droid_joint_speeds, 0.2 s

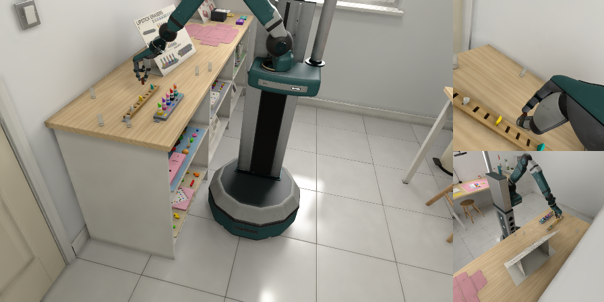R joints 78 33 109 1 18, 211 -569 913, 19 0 -98, -3 -100 0, 1, tips 15 34 125, 16 58 126, 6 43 69. Torso joints 619. Base. Camera 1375 57 1526, -77 -14 -62, -23 97 6

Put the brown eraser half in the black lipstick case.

[-0.03, 0.01, -0.01, 0.00, 0.01, 1.00, 0.000, 0.000, 0.000, 0.000, 0.000, 0.000, 0.000, 0.000, 0.000, 0.000, 0.089, 0.000, 0.00]
